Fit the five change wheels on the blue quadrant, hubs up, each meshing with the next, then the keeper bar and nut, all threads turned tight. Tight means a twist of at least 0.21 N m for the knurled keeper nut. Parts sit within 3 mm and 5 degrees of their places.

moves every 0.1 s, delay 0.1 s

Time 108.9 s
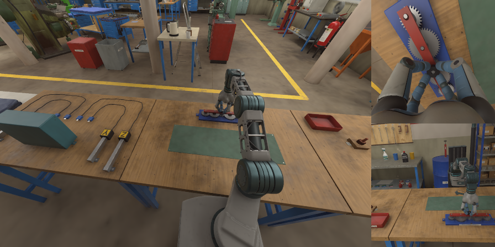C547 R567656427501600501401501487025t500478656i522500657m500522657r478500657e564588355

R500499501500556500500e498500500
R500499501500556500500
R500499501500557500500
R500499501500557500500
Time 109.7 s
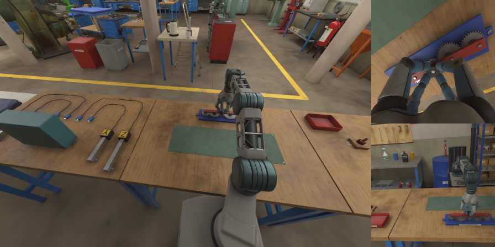C547 R567656427500600500497500600025t500478656i522500657m500522657r478500657e562584355

R501499501500557500500
R501499501501556500500
R501499501501556500500
R501499500501557500500
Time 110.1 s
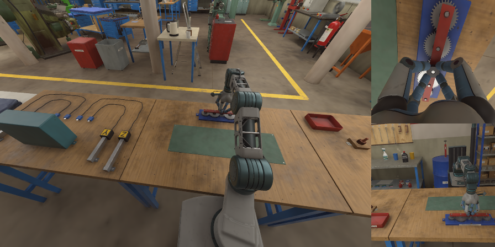C547 R567656427500600500572500569025t500478656i522500657m500522657r478500657e561584356

R501499500500557500500
R501499501500557500500
R501499500500557500500
R501499500501557500500
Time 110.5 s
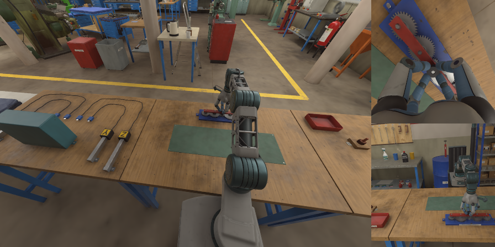C547 R567656427500600500600500493025t500478656i522500657m500522657r478500657e558583356

R501499500501555500500
R501499500501549500500
R500499500500531500500
R500499500500512500500t500513494i478501488r524501487
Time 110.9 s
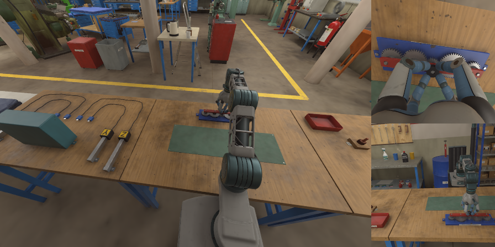C547 R567656427500600500566500425025t500478656i521500657m500522657r477500657e556582356

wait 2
Rt500510496i483501492m500482491r518501491
Rt500503498i494500497m500494497r506500497
Rt500499500i501500500m500501500r499500500
R500499500t500497500i503500500m500503500r497500500
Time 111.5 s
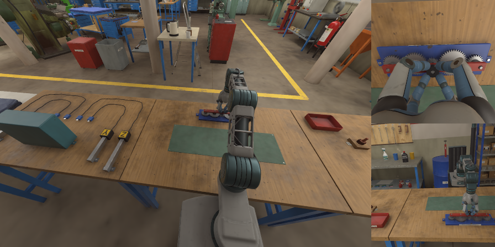C547 R567655427500600500559500419027t500477656i522500657m500523657r476500657e556582356

Rt500495500i505500500m500505500r496500500
Rt500484500i517500500m500517499r485500499
Rt500486501m500515500r486500500
Rt500491501i511500500m500510500r490500500
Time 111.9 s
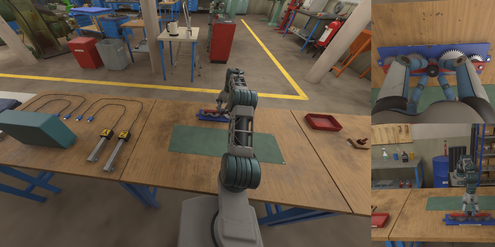C547 R567655427500600500558500419049t500465657i533500657m500533657r467500657e556582356

Ri504500500r497500500
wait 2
R500499500
R500498500
R500492500
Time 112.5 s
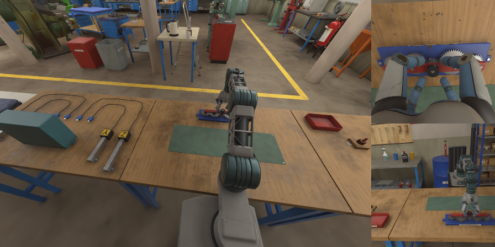C547 R567655427500600500558500419060t500460658i539500657m500539657r461500657e556582356

R500485498501500500500
R499477491505500499500e501471480
R497473482510500498500
R497477473514500498500
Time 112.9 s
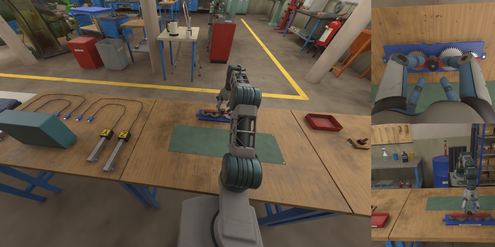C547 R567648425501600506558504419060t500460658i539500657m500539657r461500657e556577352

R495485469516499498500
R495489467517499498500
R495488462520499497500
R494486457523499496500
